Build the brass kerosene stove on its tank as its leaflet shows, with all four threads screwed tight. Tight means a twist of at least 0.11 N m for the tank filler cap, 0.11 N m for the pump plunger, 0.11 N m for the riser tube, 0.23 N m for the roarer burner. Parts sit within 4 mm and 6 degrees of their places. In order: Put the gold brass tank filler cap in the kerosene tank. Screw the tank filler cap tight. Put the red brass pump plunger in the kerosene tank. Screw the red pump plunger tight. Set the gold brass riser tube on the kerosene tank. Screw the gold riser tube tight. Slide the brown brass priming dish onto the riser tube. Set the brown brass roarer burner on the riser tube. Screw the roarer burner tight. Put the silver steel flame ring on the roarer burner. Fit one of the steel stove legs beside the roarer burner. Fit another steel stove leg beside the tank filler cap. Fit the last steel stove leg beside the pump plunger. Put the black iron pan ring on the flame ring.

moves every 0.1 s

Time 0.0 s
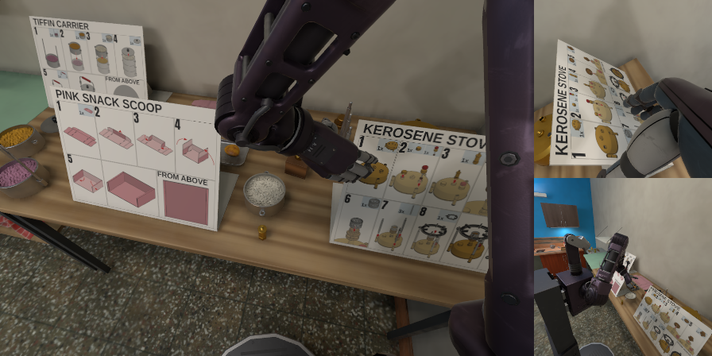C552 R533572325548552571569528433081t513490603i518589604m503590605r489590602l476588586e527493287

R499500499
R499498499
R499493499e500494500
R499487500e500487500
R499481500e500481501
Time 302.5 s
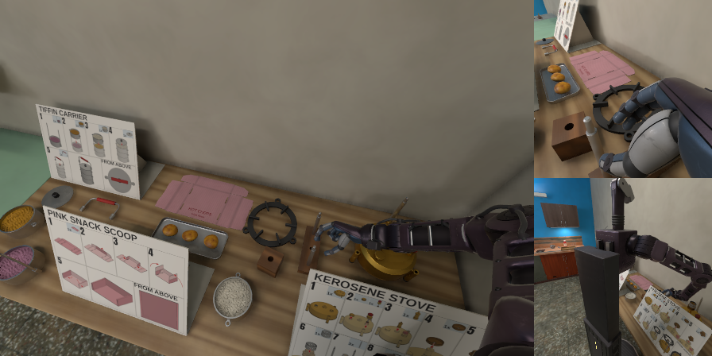C552 R539669323435569469457500590034t512516605i519562606m506563605r492534555l481534549e593583287

R485507492t500506500i500494500m500495500l501499501
R486506493
R488506494t500503500i500498500m500497500
R493503496t501506499i500497499m500497499r500500499
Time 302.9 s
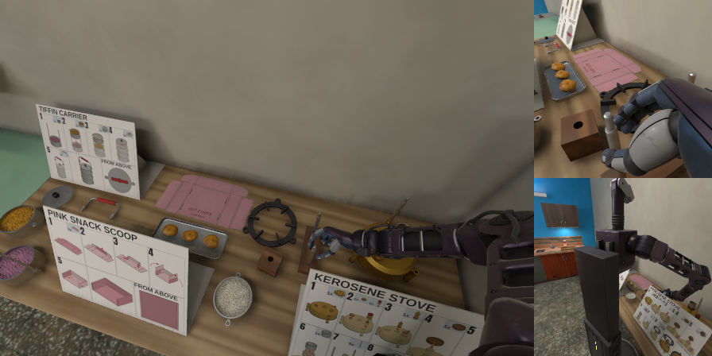C552 R534672320435569469457500590025t512521605i520558606m506558605r492534556l482533550e592585287

R497501498t500501500i500499500m500498500r501500500
Rr501500500
Rr500500501
Rt500500499i500499500r499500500
R499500500t500505499i500497499m500497499r499500499
Rt500505500i500494500m500495500r500500499
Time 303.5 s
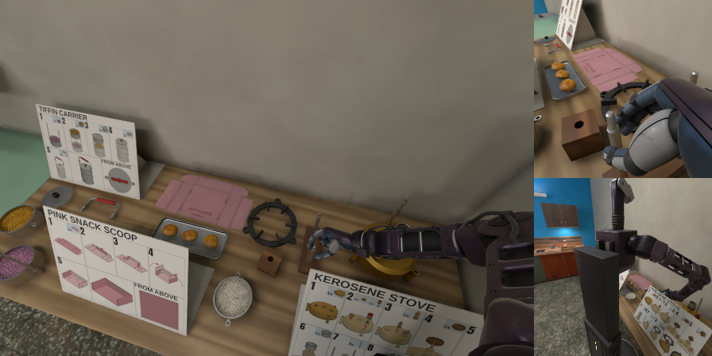C552 R534672320435569469457500590018t513525604i520554605m506555605r491534555l482533550e592586286

R498500500t500503501m500495500
Rt500503500i500496500m500495500
Rt500504500i500494500m500495500
Rt500505500i500494500m500495500
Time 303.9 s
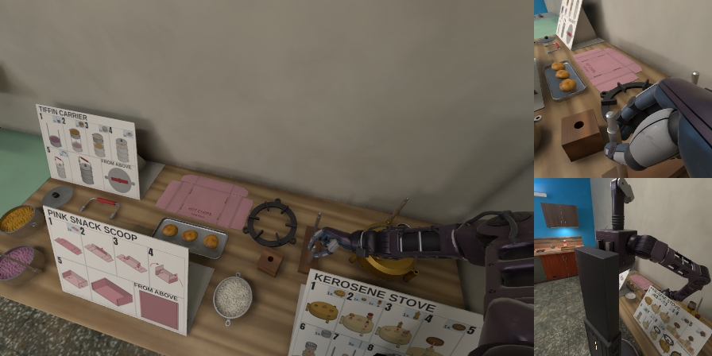C552 R534672320435569469457500590009t513528605i520549606m506549605r492534555l482533550e592586287

Rt500499500i500494500m500495500
Rt500504499i500498499m500499499
Rt501510497i499496498m499497498r500500499l500500499
Rt502517494i499496497m499496497r500500497l500500498
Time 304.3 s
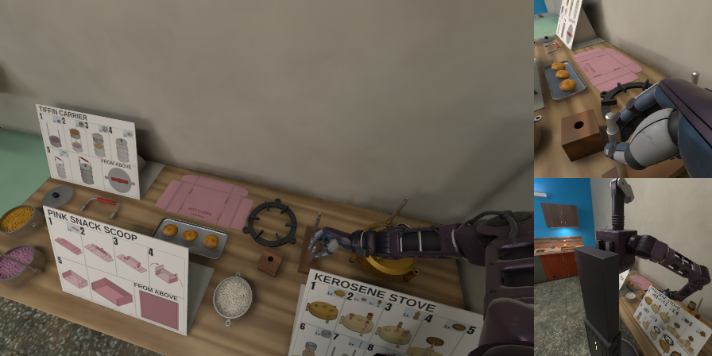C552 R534672320435570469457500590007t513528605i520547606m505548605r492534555l482533550e592586287

Ri498494497l501500498
Ri498492497m500494497l501500498
Rt501513496m500493497r500500498l501500498
Rr500500498l500500498
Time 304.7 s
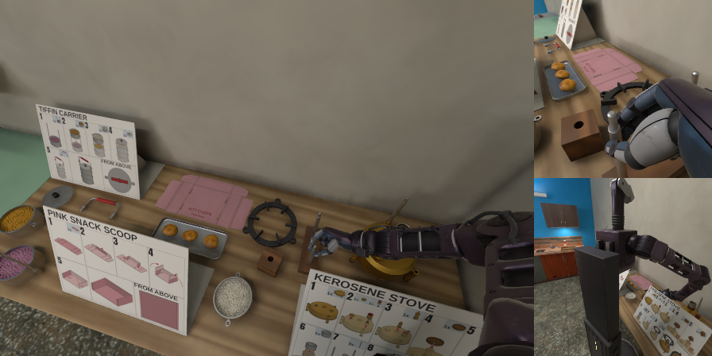C552 R534672320435570469457500590006t513529604i520547605m505548605r492533552l483533547e591586286

Rr500500498l500500498
hold
R500498500r500500498l500500498
R500491500
R499483499
